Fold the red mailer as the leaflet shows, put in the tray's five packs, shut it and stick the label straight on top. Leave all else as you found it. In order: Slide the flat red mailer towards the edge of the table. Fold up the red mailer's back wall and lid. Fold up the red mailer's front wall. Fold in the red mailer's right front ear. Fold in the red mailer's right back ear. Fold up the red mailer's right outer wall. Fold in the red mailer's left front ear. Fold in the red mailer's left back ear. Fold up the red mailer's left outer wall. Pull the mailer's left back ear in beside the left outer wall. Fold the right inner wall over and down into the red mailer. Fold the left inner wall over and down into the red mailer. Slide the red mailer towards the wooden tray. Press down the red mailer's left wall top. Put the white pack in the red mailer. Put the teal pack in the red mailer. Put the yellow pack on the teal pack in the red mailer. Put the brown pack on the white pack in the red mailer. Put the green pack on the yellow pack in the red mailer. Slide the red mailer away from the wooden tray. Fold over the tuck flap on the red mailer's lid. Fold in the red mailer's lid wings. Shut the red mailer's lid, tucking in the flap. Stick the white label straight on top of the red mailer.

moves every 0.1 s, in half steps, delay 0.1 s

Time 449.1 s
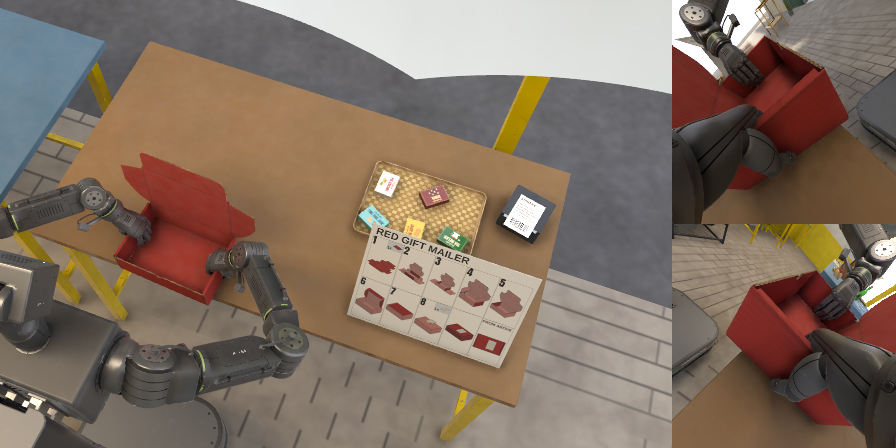C563 R441931434500600500404500529008t513526604i517548603m503546605r489544601l477546591e486867363 L383931460500600499407500537003t513470603i518455605m504453604r490453602l477452591e301872433

Rt500490500i500515502m500517500r500513501l500514501
Rt500490500i500516502m501517499r500516501l499513501
Ri500510501m501517499r500512501l500510500
Rm500508500l500507500
Ri500500501m499500501
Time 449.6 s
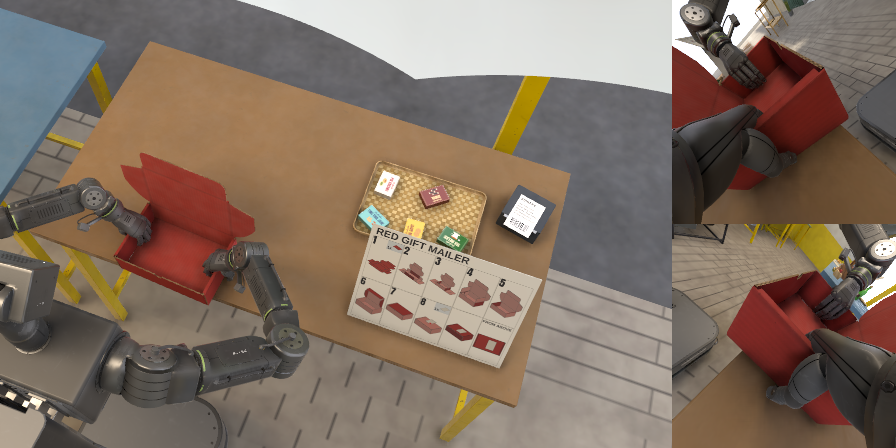C563 R441932434500600500404500529036t513516604i517565605m504565604r489561602l477561592e486867363 L383931460500600499407500537003t513470603i518455605m504454604r490453602l477452591e301872433

Rm499496501
hold
R499494498i501500500m500498500
R501458498500502500500
R503418497501506502500
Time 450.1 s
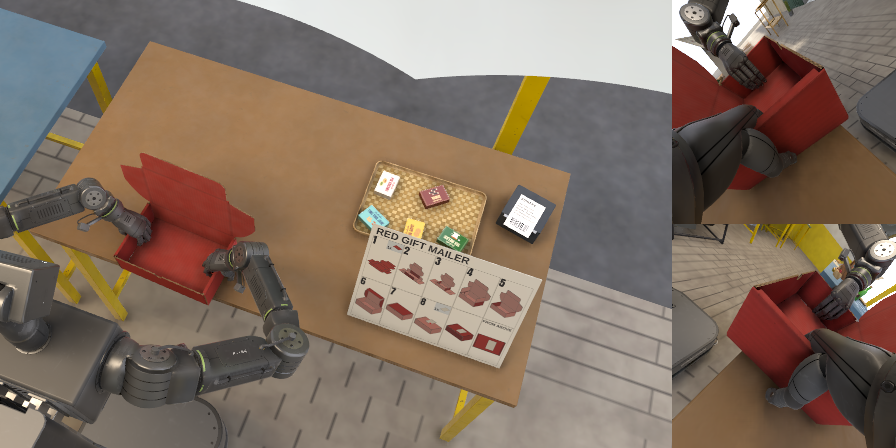C563 R441931434500600500404500529037t512514604i517565606m503564605r489563602l477566592e486867363 L383931460500600499407500537003t513470603i518455605m504454604r490453602l477452591e301872433

R506386498503514503500i500499500
R507380496502520506500
R526386487502518506500
R546396478501512504500 L498504499498500501500
R562400484502514506500 L498502499498506501500
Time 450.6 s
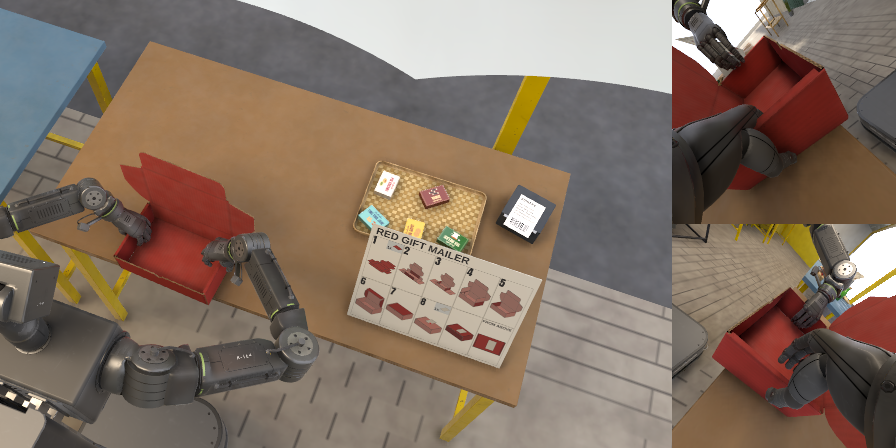C563 R443910434498600502408498538037t512514604i518564606m503564605r489563602l477566592e493858358 L383931460500600499407501537003t513470603i518455605m504453604r490453602l477452591e301872433

R565398496504520507500 L498498499498514501500
R564394508506528509500e523448463 L498496499496520501500
R563392513507530511500 L498492499498520501500
R563392513507530511500 L497492497498514501500
R563392511507530511500 Li498521489m500507497r500503499
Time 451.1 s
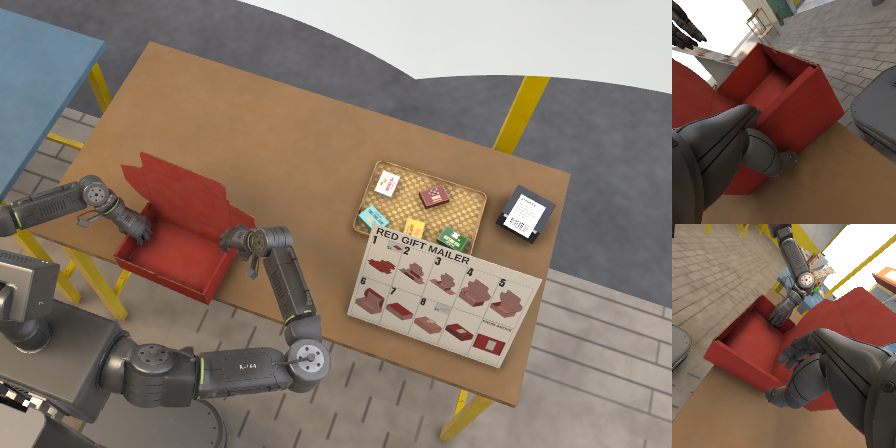C563 R456888433494600506415492552037t512514604i518564606m503564605r489563602l477566592e498847349 L382931460500600498411501546003t514470603i518454605m504454604r490454601l477454591e303872434

R563392511509532510500
R563392511509532510500
R563394511509532510500
R561394513508530508500
R561394511508530508500
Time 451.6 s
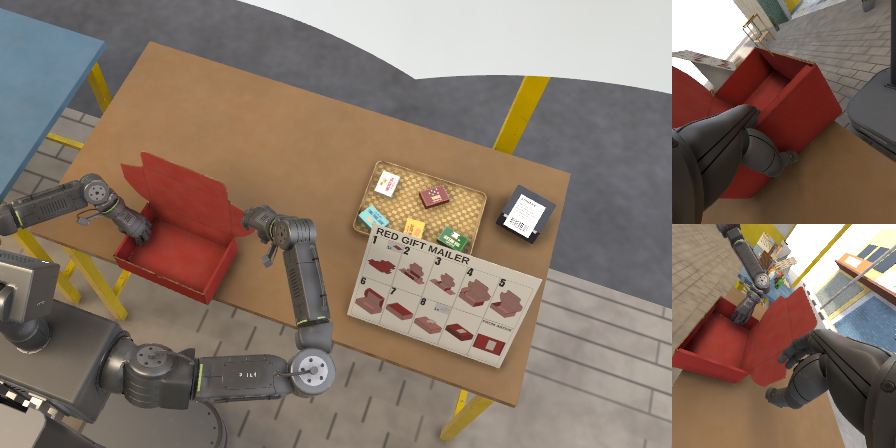C563 R470865436488598514430482569037t512514604i518564606m503564605r489563602l477566592e501840343 L382930460500600498413501549003t515470603i518454605m503454604r490455601l477454591e303871435

R556400510508528508500
R541428506506520507500 Lt502468482
hold
hold
hold
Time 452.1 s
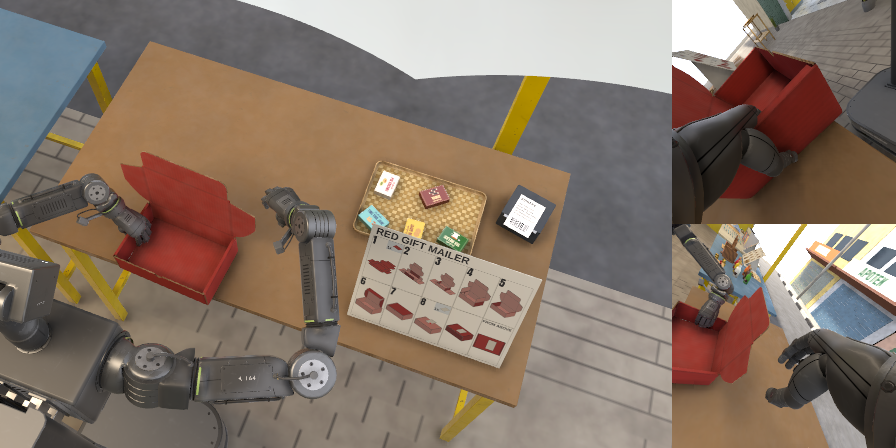C563 R481847438486597521445475579037t512514604i518564606m503564605r489563602l477566592e501835343 L382930460500600498413501549003t515470603i518454605m503454604r490455601l477454591e303871435

hold
hold
R498498499
L498498499
L496498499t501468481
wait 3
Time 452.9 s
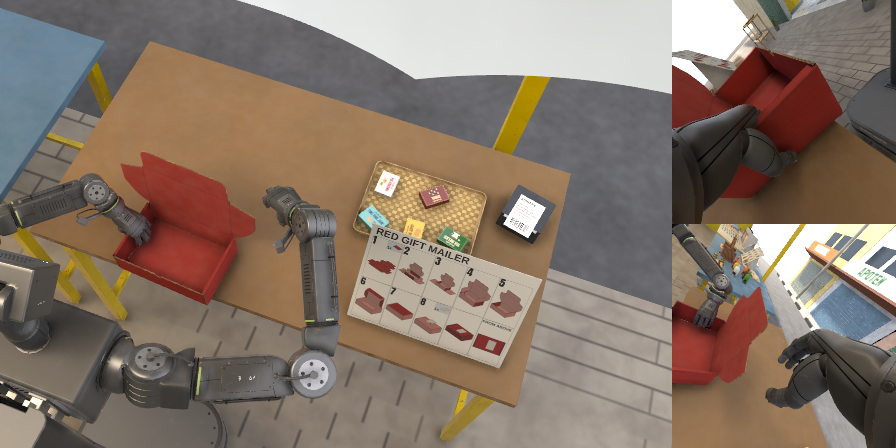C563 R481847439486597521445475579037t512514604i518564606m503564605r489563602l477566592e501835343 L382930460500600498413501549003t514470603i518454605m503454604r490455601l477454591e303871435

hold
B503496501
B508490504
B515482507
B521475509
L506500499 B526467511
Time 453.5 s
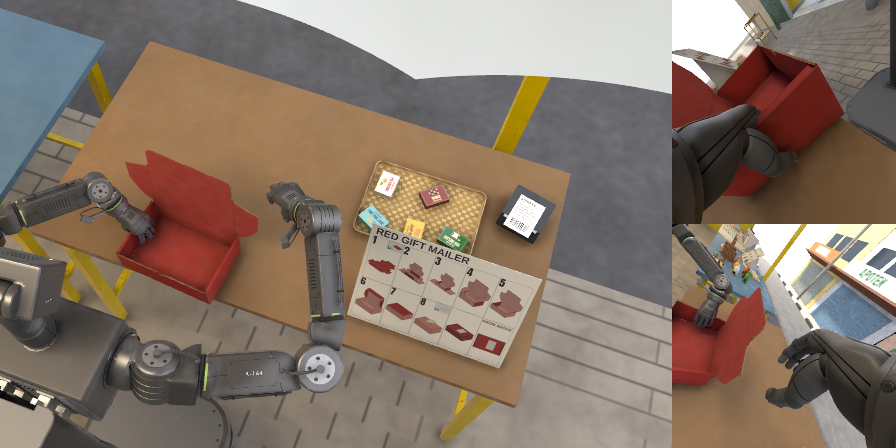C563 R485847442486597521444475579037t512514604i518564606m503564605r489563602l477566592e506836346 L386930462500600498412501548003t514470603i518454605m503454604r489454602l477454591e306871436

B531461514
B536456516
B540452518
Lt501468482i498522488m501508496 B543448519
B545446520
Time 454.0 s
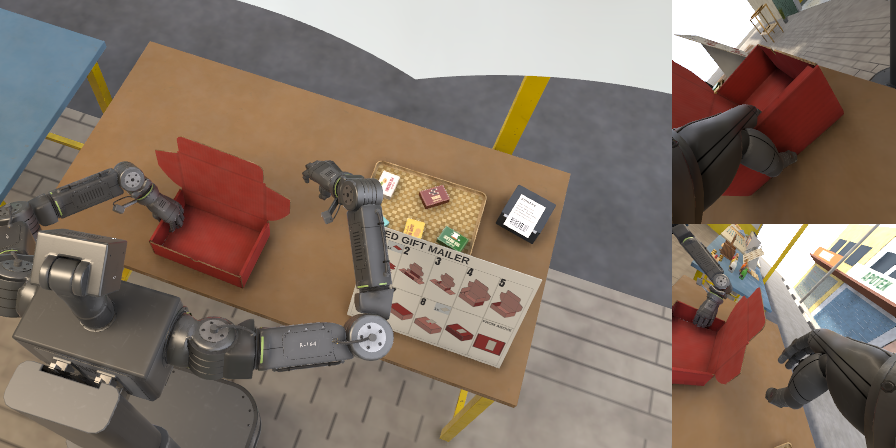C563 R506847458484597520439475575037t512514604i518564606m503564605r489563602l477566592e530835361 L406930472500600498410501543003t514470603i518454605m503454605r489454602l477454591e327871441

B546444520
B546444520
B546444520
B545446520
B542449519
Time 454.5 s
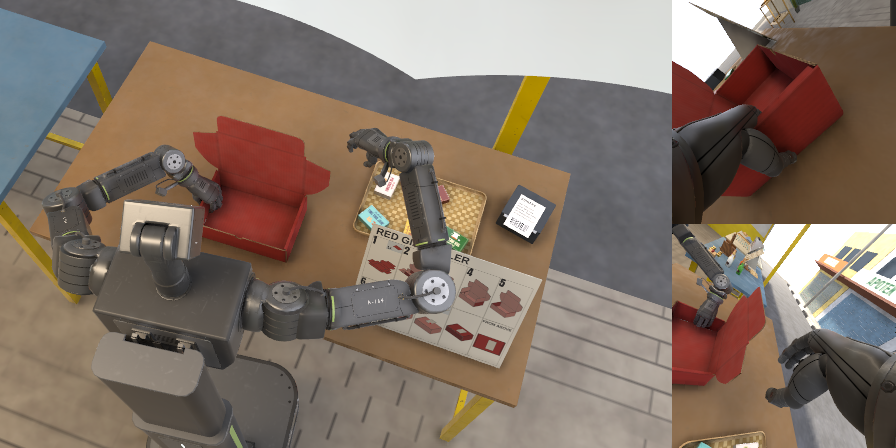C563 R533847480483597519434475571037t512514604i518564606m503564605r489563602l477566592e563835386 L432930487500600498407501536003t514470603i517454605m504454605r489454602l477454591e354871450

B539453518
B535457516
B531462514
B525469511
B520476508
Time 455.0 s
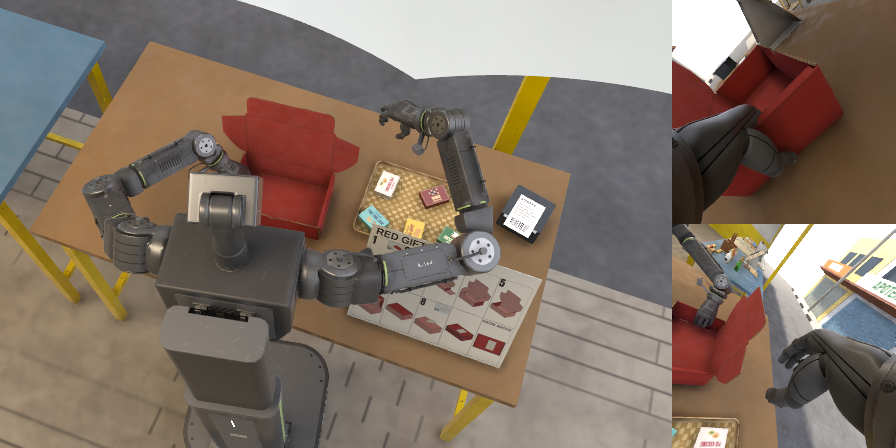C563 R552847500482597517430475567037t512514604i518564606m503564605r489563602l477566592e589835408 L451930501500600498405501531003t513470603i517454605m504454605r489454602l477454591e376871459

B514483506
B507490504
hold
hold
hold
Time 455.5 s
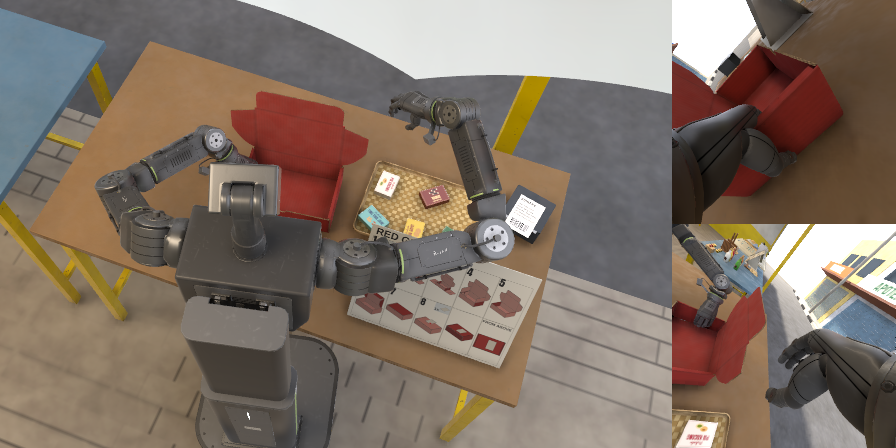C563 R557847505482597517429475566037t512514604i518564606m503564605r489563602l477566592e597835415 L456930504500600498404501529003t513470603i517454605m504454605r489454602l477454591e383871463

hold
Lt500468482m500507497
hold
hold
hold
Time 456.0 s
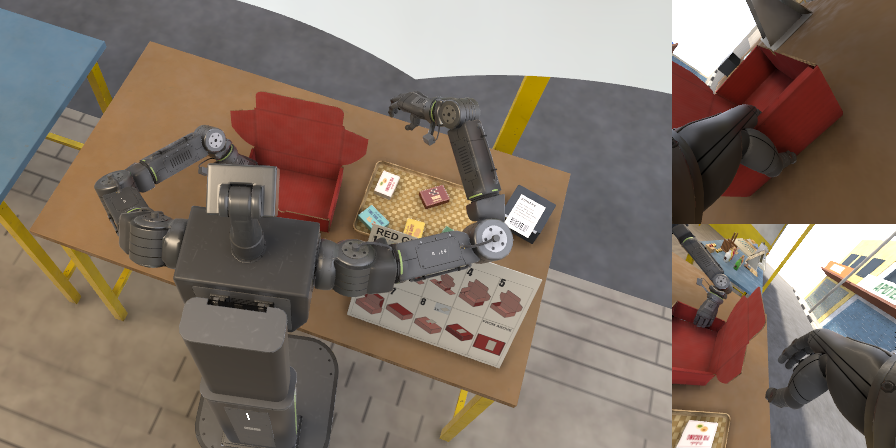C563 R557847505482597517429475566037t512514604i518564606m503564605r489563602l477566592e597835415 L456930504500600498404501529003t513470603i517454605m503454605r489454602l477454591e383871463

hold
hold
hold
L507498518500498500500
L517498537500496500500
L528498561500494500500m501508496
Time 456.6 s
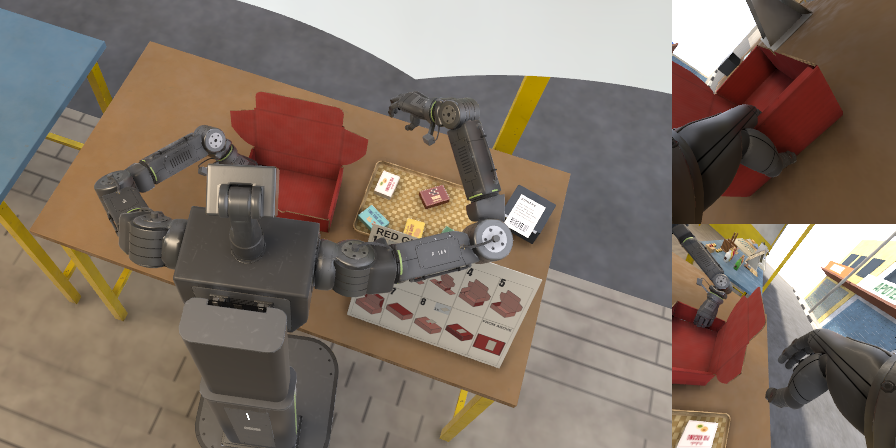C563 R557847505482597517429475566037t512514604i518564606m503564605r489563602l477566592e597835415 L456930505500600498404501529003t513470603i517454605m503454605r489454602l477454591e384871463

L533498573500494500500
L537498581502492500500
L537498583502492500500
L533504575502492500500
L526508561t500475488i499517491m501506497r500502500
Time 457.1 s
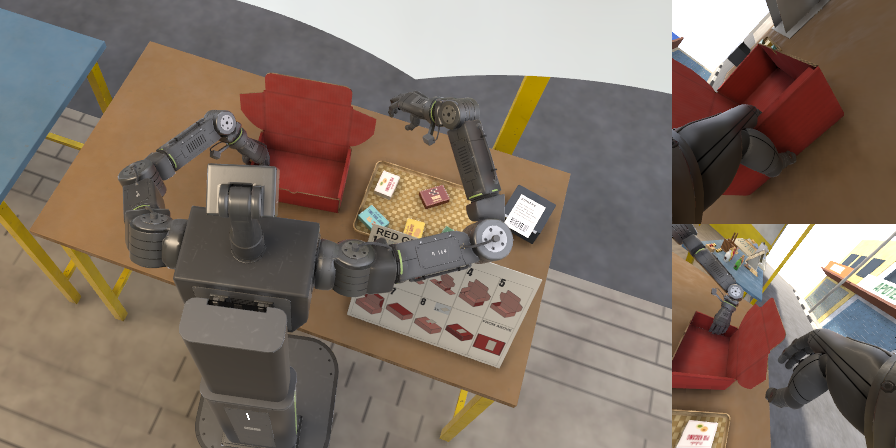C563 R557847505482597517429475566037t512514604i518564606m503564605r489563602l477566592e597835415 L463930520500600497403501525003t513470603i517454605m503454605r489454602l477454591e399871471

L517508537t500491497i500506498m500502499r500501500
Lt500501500i499499500m500499500r500499500l500499500
L500504504i499498500m500498500r500498500l500498500
Lt499501499i499498500m500498500r500498500l500497500
Lt499501499i500497500m500497500r500497500l500497500
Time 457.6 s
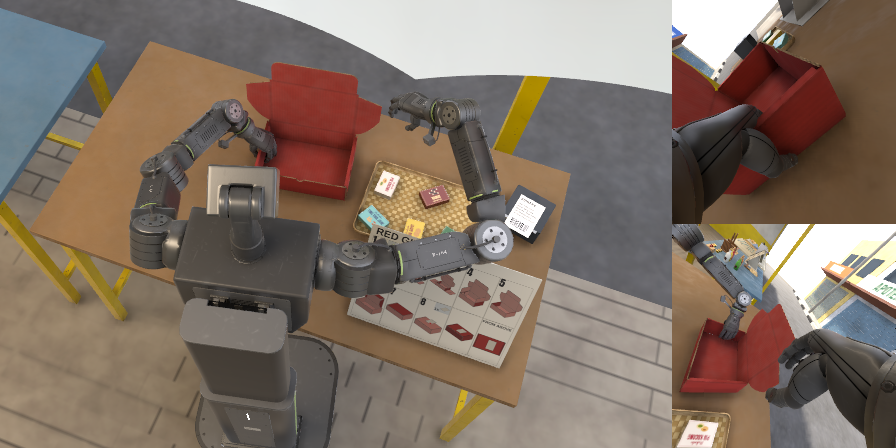C563 R557847504482597517429475566037t512514604i518564606m503564605r489563602l477566592e597835415 L467931528501600498403501522007t513473604i517453605m503453605r489453602l478453591e410868475

Lt499504500i499493500m500494500r500493500l499493500
Lt500511501i500488500m500489500r500489500l499491501
Li500489500m500489500r500489500l499490501
Lt500506501i501493500l500491500
Lr500496500l500494500
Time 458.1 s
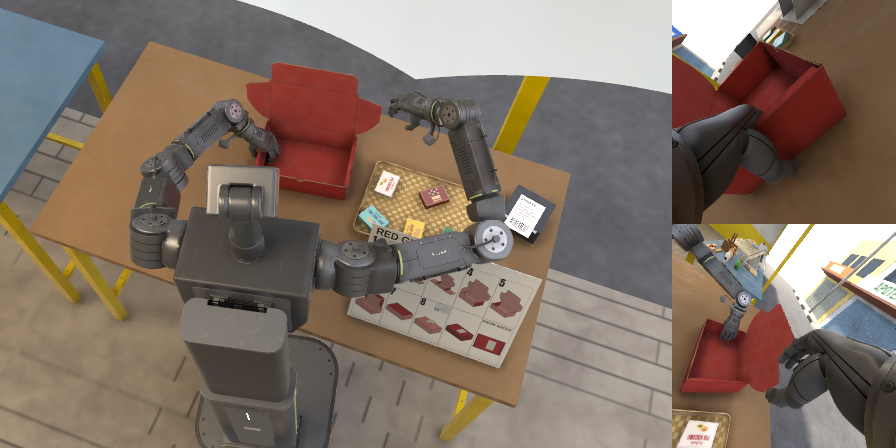C563 R557847504482597517429475566037t512514604i518564606m503564605r489563602l477566592e597835415 L467931529501600498403501522028t513482604i517441605m503442605r489442602l477442592e410868475

hold
hold
hold
L496494496
L496458496500496500500
L496414496500492498500
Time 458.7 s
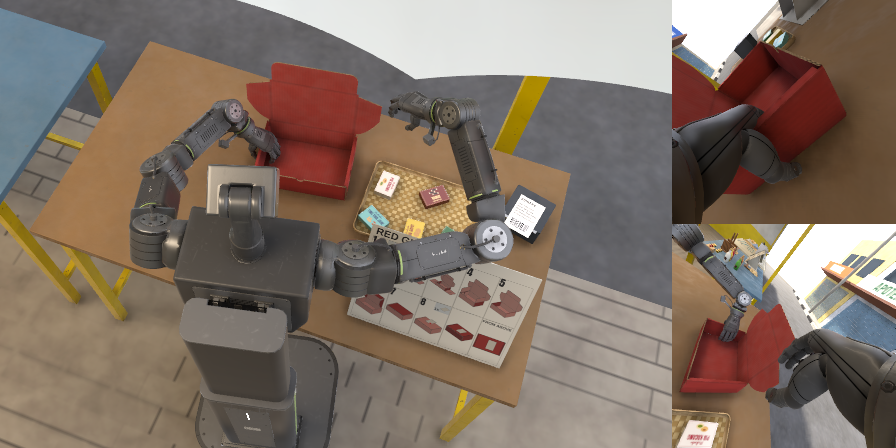C563 R557847505482597517429475566037t512514604i518564606m503564605r489563602l477566592e597835415 L467931529500600498402501522033t512484605i518438605m503438605r489438602l477436592e410868475

L496378496502484496500e430466505
L496370494502478494500
L489394484502468494500
L481426471500462496500
L474450461498456498500
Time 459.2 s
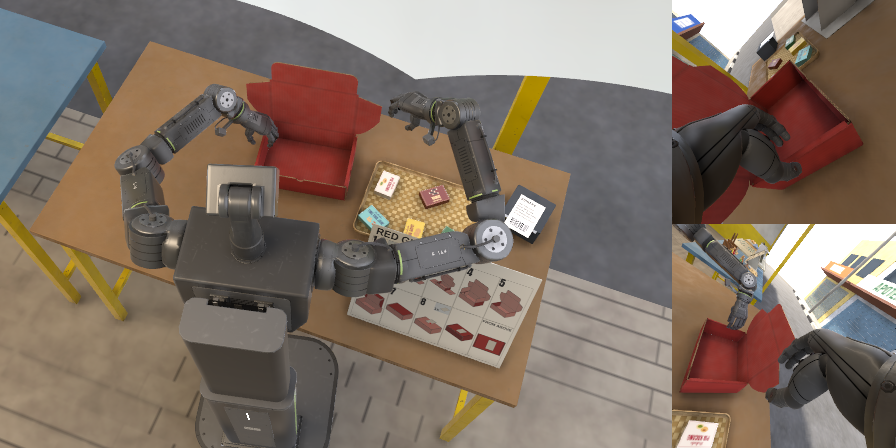C563 R557847504481597517429475566037t512514604i518564606m503564605r489563602l477566592e597835415 L466908528503600500400503507033t512484605i518438605m503438605r489438602l477436592e396863475

L472458457496454498500
L472460457496454496500
L474460457498456496500
L474460457498456498500
L474460457496456498500
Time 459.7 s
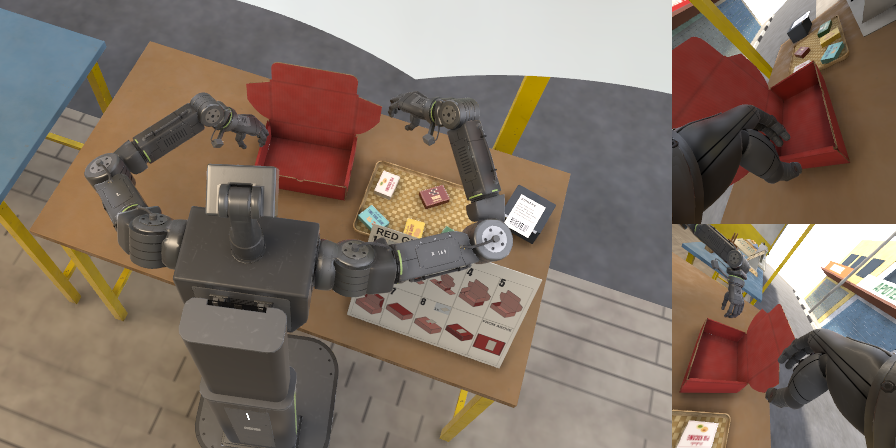C563 R557847505481597517429475566037t512514604i518564606m503564605r489563602l477566592e597835415 L461899519504600500404504473033t512484605i518438605m503438605r489438602l477436592e380861468

L474458459496454498500
L472460459496454498500
L472460459498454498500
L474460459498456498500
L474460457498456498500
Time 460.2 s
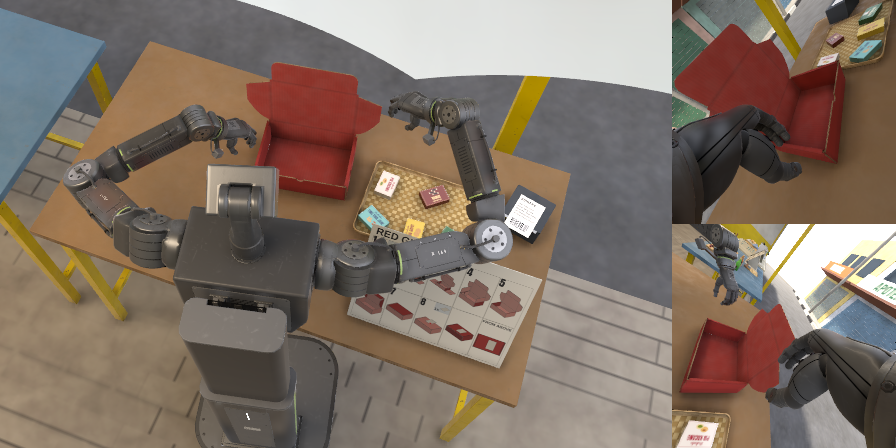C563 R557847505482597517429475566037t512514604i518564606m503564605r489563602l477566592e597835415 L455890511505600500418505443033t512484605i518438605m503438605r489438602l477436592e370858461

L474460457496456500500e471480483
L472460459496454500500e475478487
L474460459496454500500e480472493
L474460459498454498500e482468495
L474462461498458500500e482464499
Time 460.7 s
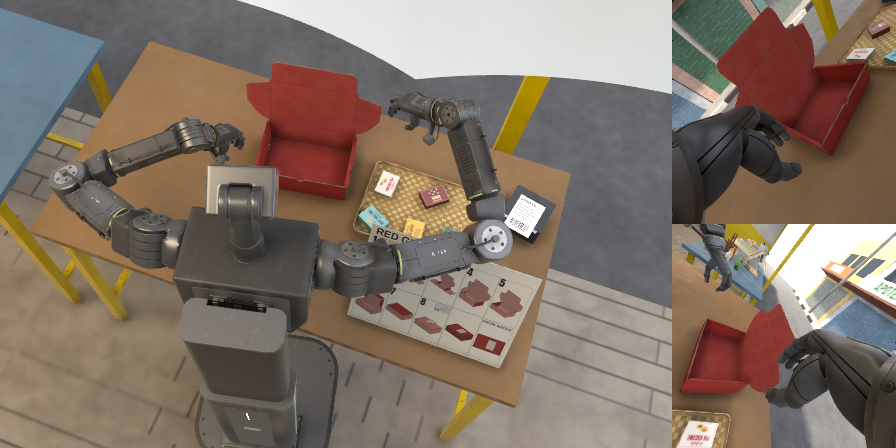C563 R556847505482597517429475566037t512514604i518564606m503564605r489563602l477566592e597835415 L449882502506600500442504418033t512483605i518438605m503438605r489438602l477436592e363854457

L481472471498470500500e492474502
Le498486504
hold
hold
hold
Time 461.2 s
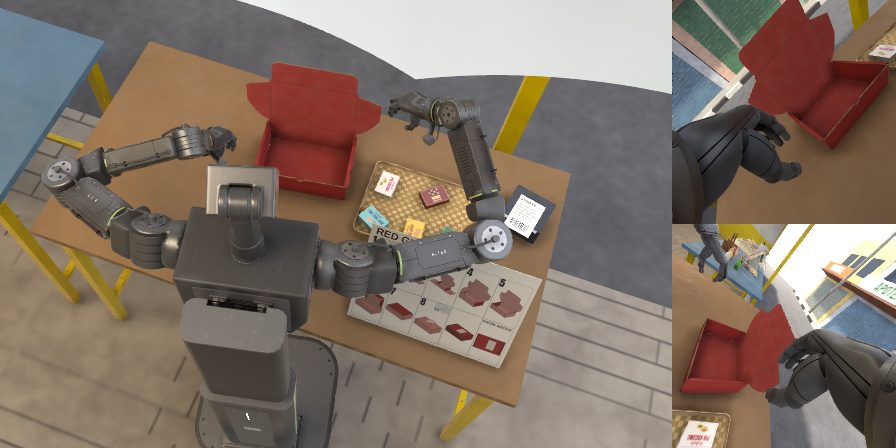C563 R557847505482597517429475566037t512514604i518564606m503564605r489563602l477566592e597836415 L447878497506600500457503410033t512483605i518438605m503438605r489438602l477436592e361849457

B500500499
B500497493
B501491482
B501483468
B502476455
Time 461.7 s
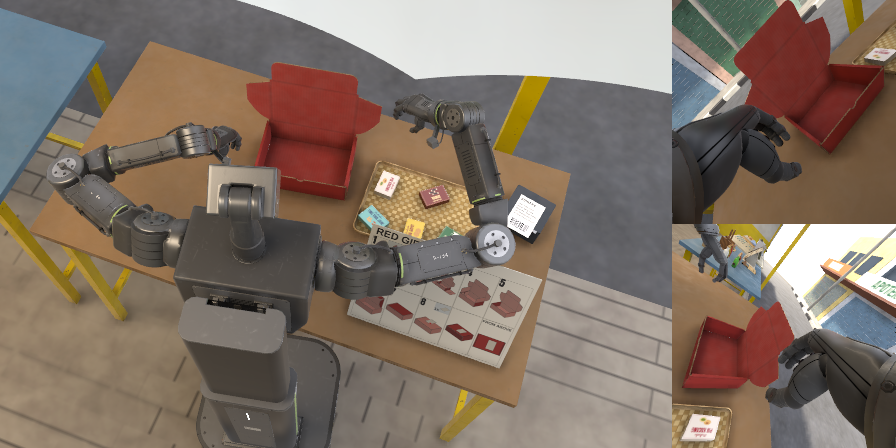C563 R561847502483597518431475568037t512514604i518564606m503564605r489563602l477566592e599836412 L452878498507600500453503412033t512483605i518438605m503438605r489438602l477436592e364849459

B502471443
B502467434
B501463427
B501461423
B501460420
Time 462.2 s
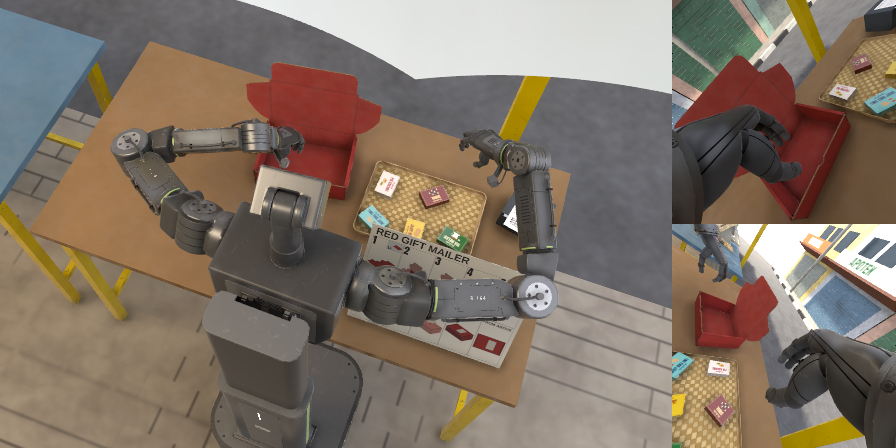C563 R602847475487597521448475582037t512514604i518564606m503564605r489563602l477566592e617835383 L494878497506600498435503424033t512483605i518438605m503438605r489438602l477436592e397849477

B501460421
B501461425
B501465431
B501469439
B502474449
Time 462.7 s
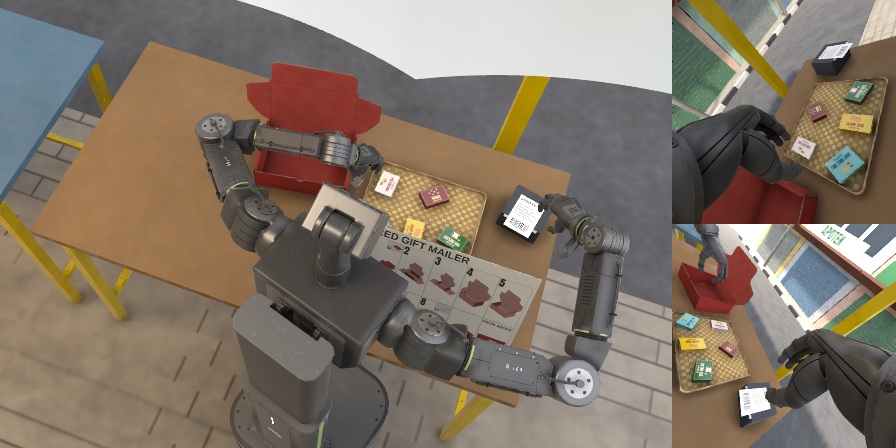C563 R641848433492597524472475592037t512514604i518564606m503564605r489563602l477566592e630835339 L542878482505600497417502444033t512483605i518438605m503438605r489438602l477436592e444849489

B502480461
B501487474
B500494488
hold
hold
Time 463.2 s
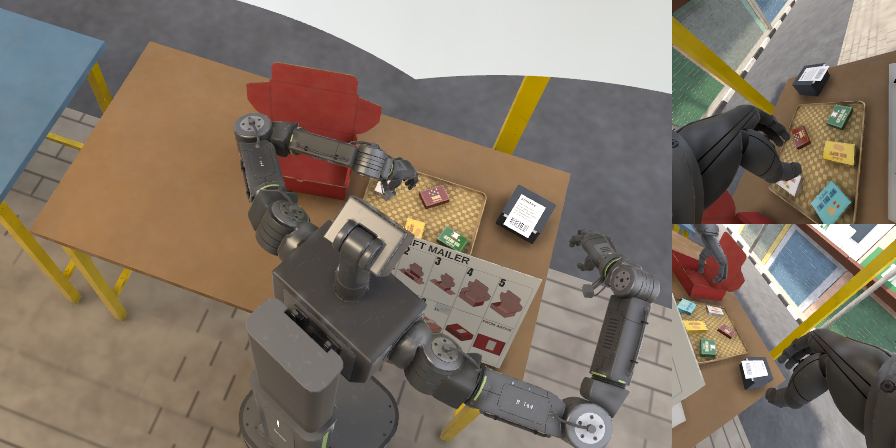C563 R652847414495597525481475595037t512514604i518564606m503564605r489563602l477566592e632835318 L559878473505600497412503453033t512483605i518438605m503438605r489438602l477436592e466848491

hold
hold
hold
L500498497
hold
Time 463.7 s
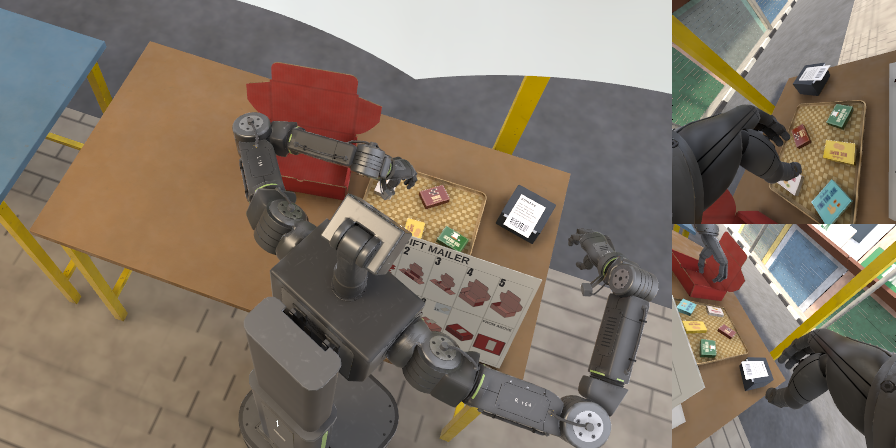C563 R652847414495597525481475595037t512514604i518564606m503564605r489563602l477566592e632836318 L559878473505600497412503453033t512483605i518438605m503438605r489438602l477436592e466849491

hold
hold
hold
E502500
E516496
E545488
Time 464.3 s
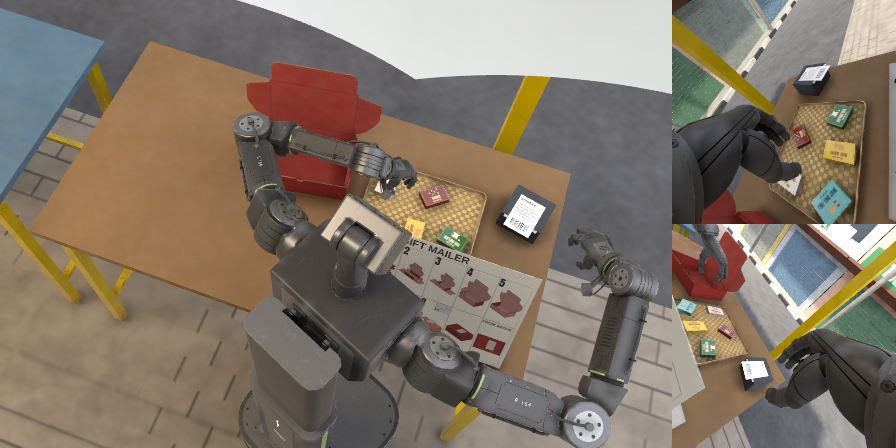C563 R652847415495597525481475595037t512514604i518564606m503564605r489563602l477566592e632835318 L559878473505600497412503453033t512483605i518438605m503438605r489438602l477436592e466849491

E579479
E607471
E620468
E613470
E587477
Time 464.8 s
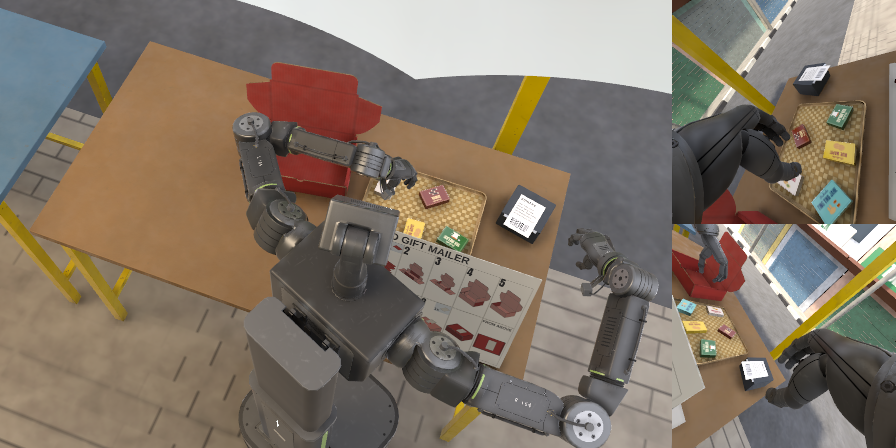C563 R652847415495597525481475595037t512514604i518564606m503564605r489563602l477566592e632835318 L559878473505600497412503453033t512483605i518438605m503438605r489438602l477436592e466849491

hold
hold
hold
hold
hold
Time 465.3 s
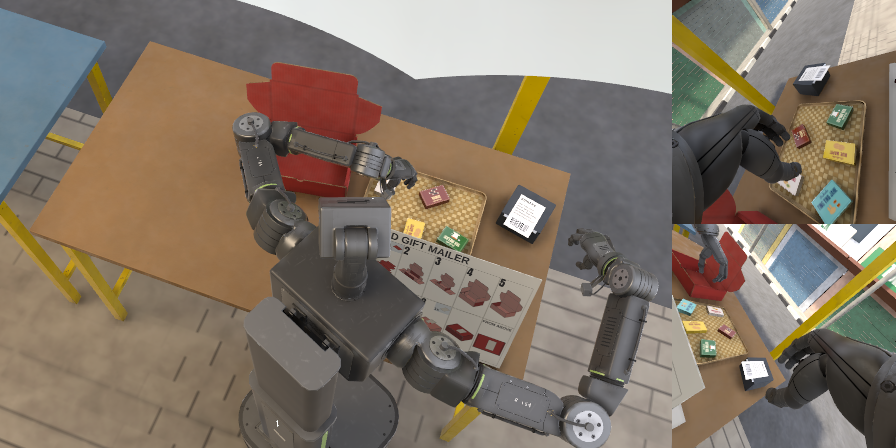C563 R652847415495597525481475595037t512514604i518564606m503564605r489563602l477566592e632835318 L559878473505600497412503453033t512483605i518438605m503438605r489438602l477436592e466849491

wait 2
L493522526500486500500t500504500i500496500m500496500r500496500l500496500e490492500
L491546554498470500500t500502500i500498500m500497500r500497500l500497500e484494498
L488564576498460500500t500507500i500493500m500493500r500493500l500493500
L488568582498456500500t500502500i500498500m500498500r500498500l500498500
L486568584500456500500t500507500i500494500m500494500r500494500l500494500
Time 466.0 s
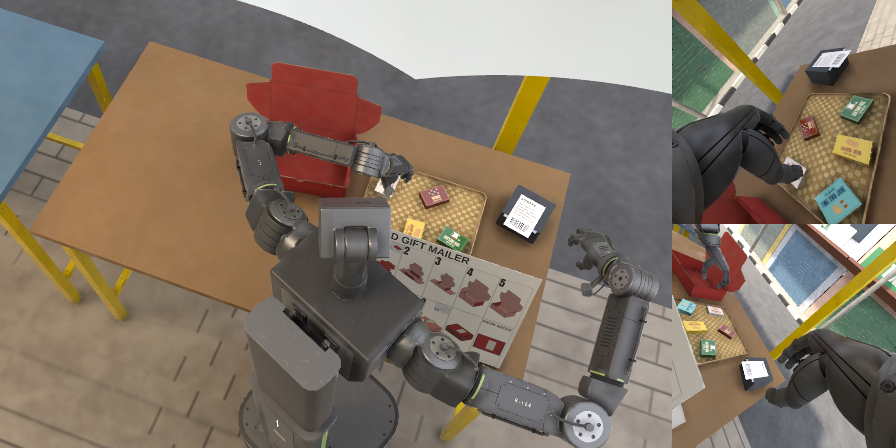C563 R652847414495597525481475595037t512514604i518564606m503564605r489563602l477566592e632836319 L558885482505600496421502439042t512488605i518433605m503433605r489432602l477430592e464848490

L486568582500456500500t500502500i500498500m500498500r500498500l500498500
L486568582500456500500t500507500i500493500m500493500r500493500l500494499
L488568582500456500500t500502500i500498500m500498500r500498500l500499500
L488570582500456500500t500507500i500494500m500493500r500494500l501497499
L488566576500458500500t500511500i500490500m500490500r500490500l500492497
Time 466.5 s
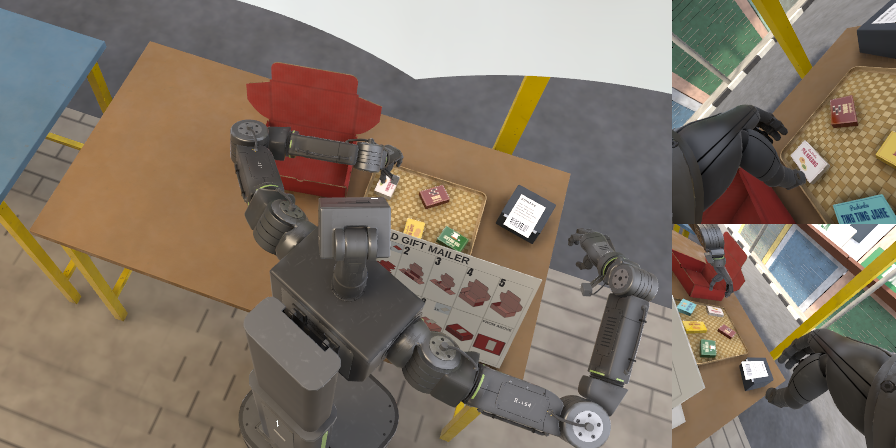C563 R652847415495597525481475595037t512514604i518564606m503564605r489563602l477566592e632836319 L556900500506600497444501417054t512494605i518427605m503427605r489427602l477425592e463853489

L491546554500470500500t501515499i500486500m500485501r500486500l500489495
Lt501511498m500488500r501491500l499490495
L498504508i500494499r500493500
hold
Lr500498500
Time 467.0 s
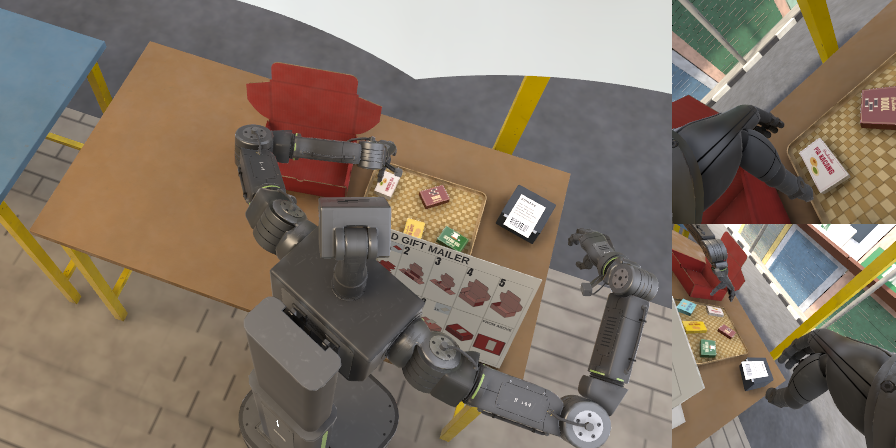C563 R652847415495597525481475595037t512514604i518564606m503564605r489563602l477566592e632836318 L554908509506600497459500409081t513509603i518411604m503411605r489411602l477415587e465856488

hold
hold
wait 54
B496508499
B489521497
B483534495
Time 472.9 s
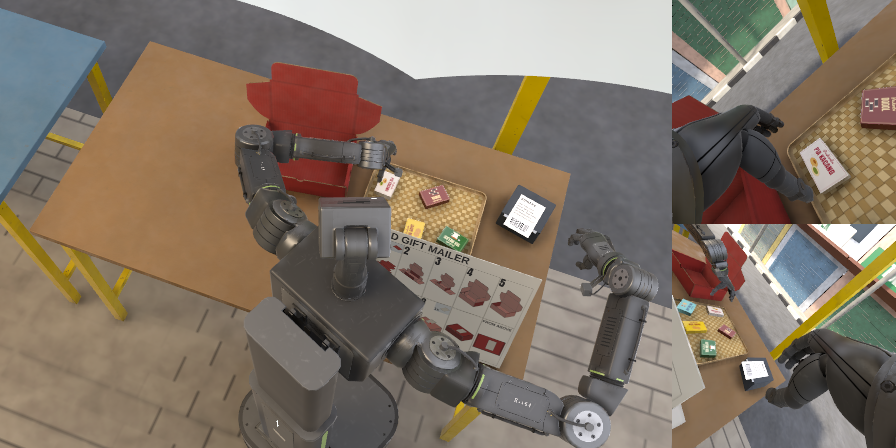C563 R652848415495597525481475595037t512514604i518564606m503564605r489563602l477566592e631836319 L554908509506600497458500409081t513510603i518411604m503410605r489410602l476413586e464857488

B480539494
B482536495
B487525497
hold
hold
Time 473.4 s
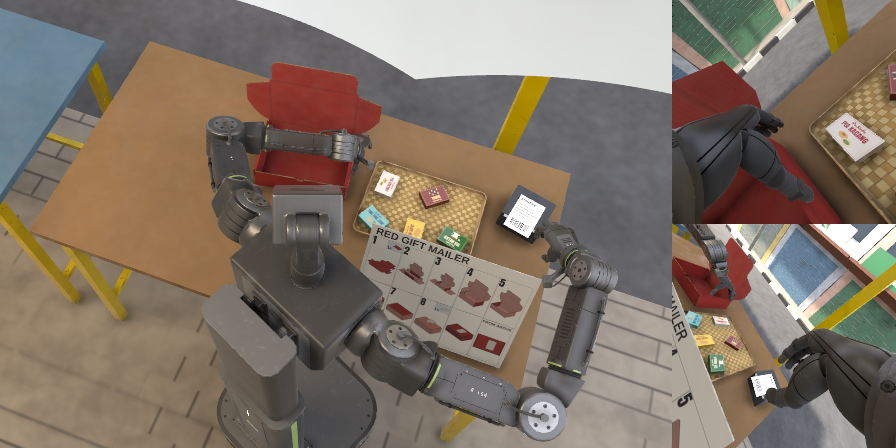C563 R631846419497597525483475595037t512514604i518564606m503564605r489563602l477566592e612836322 L536908514507600497457500410081t513510603i518411604m503410605r489410602l476413586e449857494

hold
hold
hold
hold
hold
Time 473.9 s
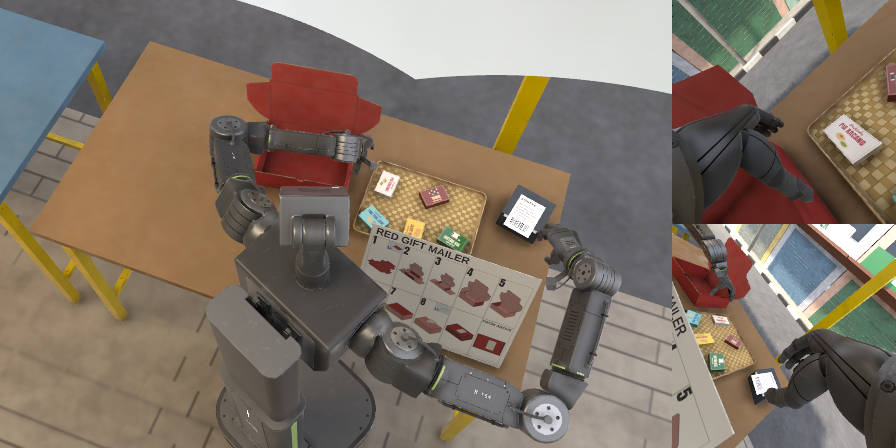C563 R634847418496597525483475595037t512514604i518564606m503564605r489563602l477566592e612836322 L538908514506600497457500410081t513510603i518411604m503410605r489410602l476413586e448857494

hold
hold
hold
hold
hold
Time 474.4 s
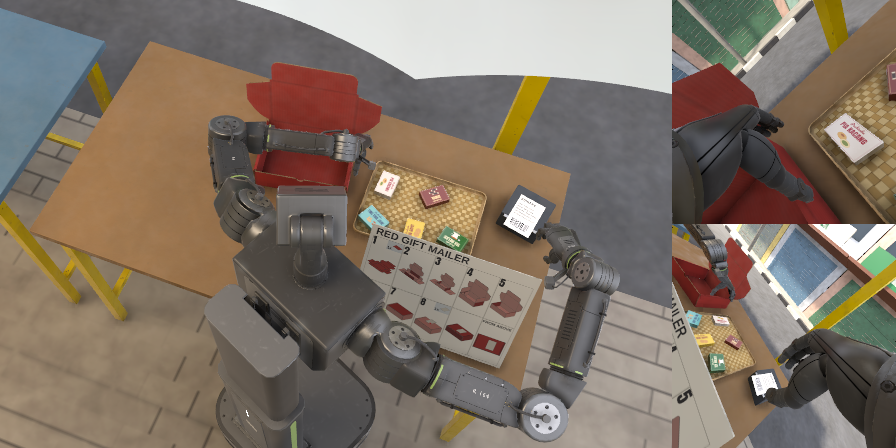C563 R634847418496597525483475595037t512514604i518564606m503564605r489563602l477566592e612836322 L538908514506600497457500410081t513510603i518411604m503410605r489410602l476413586e448857494

hold
hold
hold
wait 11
L472498506500516500500t500498501i500502501m500503500r500503500l500501500
L444498514502532500500t500495502l500503501
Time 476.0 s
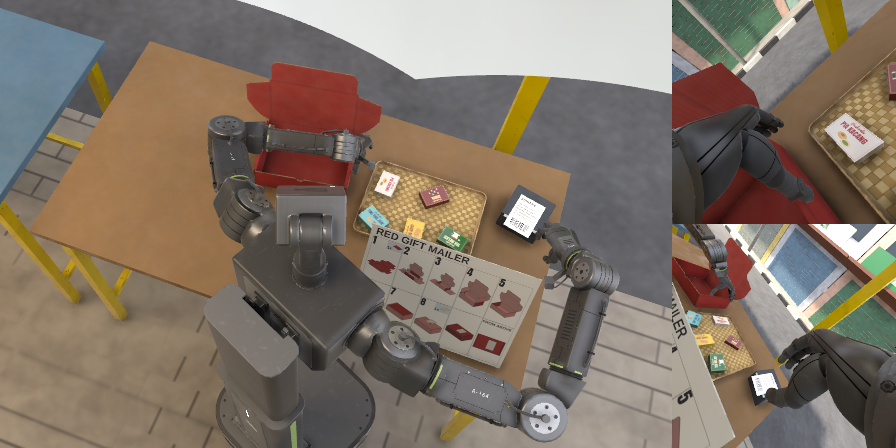C563 R633847418496597525483475595037t512514604i518564606m503564605r489563602l477566592e612836322 L538908514506600497457500410081t513510603i518411604m503410605r489410602l476413586e448857494

L420498520502544500500i500505501m500505500r500504500
L414496519502546500500t500488502i500503501m500502501r500505500l500501501
L414496519502548502500t500498500m500502500r500501500
L416498519502548502500t500498499i500504500m500505500r500504500l500502501
L416498519502548502500t500500499i500503500m500504500r500504500
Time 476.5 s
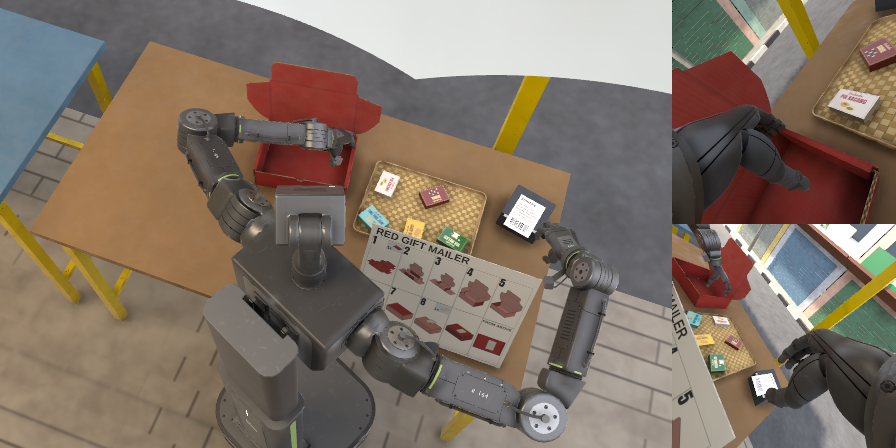C563 R633847418496597525483475595037t512514604i518564606m503564605r489563602l477566592e612836322 L522907518504600497430501428073t513501605i518415606m503416605r490416602l477418589e432846492

L416498521502546500500t500497499i500504499m500505500l500503501
L416498521500546500500t499495500i500503499m500505500r500504500l500503501
L416496521502546500500t499494500i500504500m500505500r500504500l500503501
L416496521502546502500t500495500i500505500m500505500r500504500l500504501
L416498521502548502500t500495500i500506500m500505500r500504500l500506501
